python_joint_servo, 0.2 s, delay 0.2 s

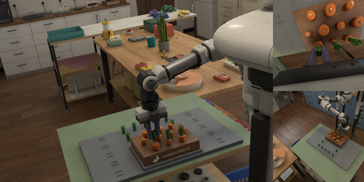R joints 39 108 -95 120 -77 77 89, 631 149 141, 0 0 -100, -18 -98 0, 20. Torso joints 673. Base. Camera -287 671 784, 82 -42 -39, -50 -86 -12
arm.servo_j([0.679, 1.882, -1.666, 2.100, -1.346, 1.340, 1.556])
arm.gripper.move(0.020)
torso.move(0.673)
base.move(0.000, 0.000, 0.000)

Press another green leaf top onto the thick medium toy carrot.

arm.servo_j([0.679, 1.862, -1.695, 2.107, -1.377, 1.315, 1.563])
arm.gripper.move(0.014)
